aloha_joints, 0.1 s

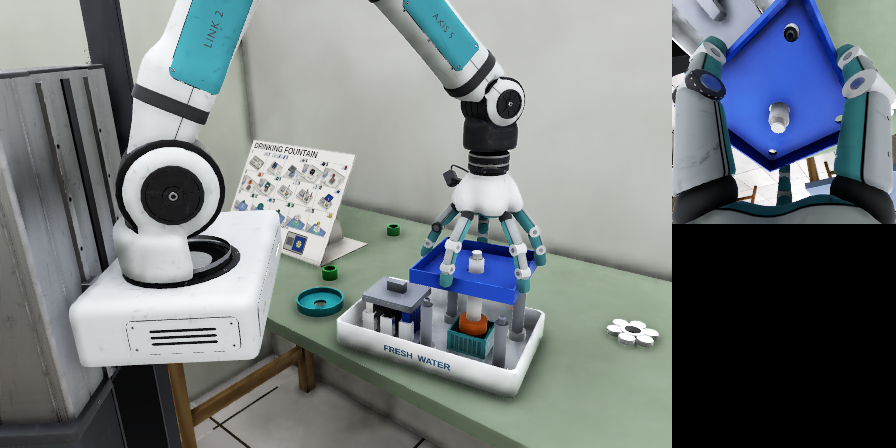R joints -19 18 118 -1 45 53, 492 143 165, 0 -1 -100, 83 -56 1, 158, tips 0 -97 144, 86 -28 146, 54 76 145, -53 76 145, -86 -28 145. Torso joints 689. Base. Camera 256 -591 506, 0 94 -34, 100 -2 -4
[-0.325, 0.310, 2.058, -0.016, 0.779, 0.929, 1.00, 0.000, -0.097, 0.144, 0.086, -0.028, 0.146, 0.054, 0.076, 0.145, -0.053, 0.076, 0.145, -0.086, -0.028, 0.145, 0.689, 0.000, 0.000, 0.000]

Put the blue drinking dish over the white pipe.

[-0.324, 0.363, 2.069, -0.017, 0.716, 0.929, 0.99, 0.000, -0.053, 0.153, 0.034, -0.015, 0.149, 0.036, 0.030, 0.151, -0.036, 0.029, 0.151, -0.032, -0.013, 0.148, 0.689, 0.000, 0.000, 0.000]
